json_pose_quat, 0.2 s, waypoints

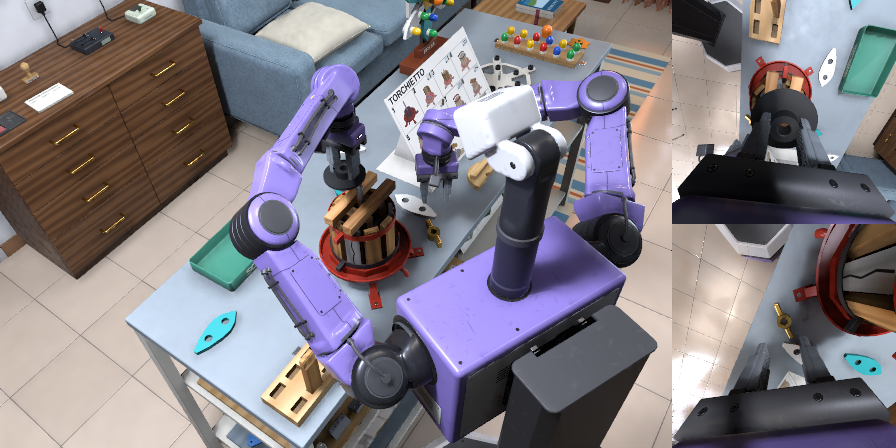R 493 -183 153, 1 0 -100, 47 88 0, 42. L 508 46 350, 1 0 -100, 91 41 0, 38. Base. Camera -360 457 1206, 63 -27 -73, -49 -87 -10
{"right": {"position": [0.493, -0.183, 0.153], "rotation": [0.004, 0.241, 0.971, 0.001], "gripper": 0.042}, "left": {"position": [0.508, 0.046, 0.350], "rotation": [0.003, 0.544, 0.839, 0.000], "gripper": 0.038}, "base": [0.000, 0.000, 0.000]}

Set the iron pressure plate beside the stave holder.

{"right": {"position": [0.505, -0.149, 0.257], "rotation": [0.000, 0.371, 0.929, 0.001]}, "left": {"position": [0.486, 0.147, 0.279], "rotation": [0.000, 0.546, 0.838, -0.004], "gripper": 0.027}, "base": [0.000, 0.000, -0.001]}
